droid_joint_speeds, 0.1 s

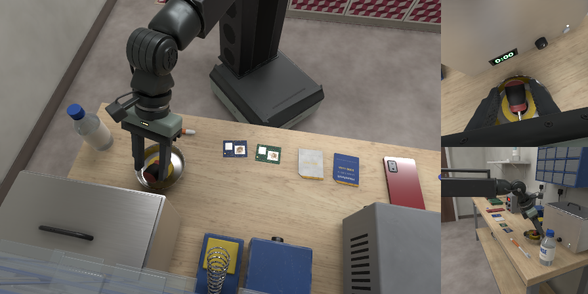R joints 63 295 4 -60 -7, 486 -834 969, 28 -41 -87, -85 -53 -2, 50. Torso joints 691. Camera 763 -821 1515, -38 23 -89, 56 82 -3

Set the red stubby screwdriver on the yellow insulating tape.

[0.03, -0.252, 0.09, 0.59, -0.10, 0.51, 0.000]
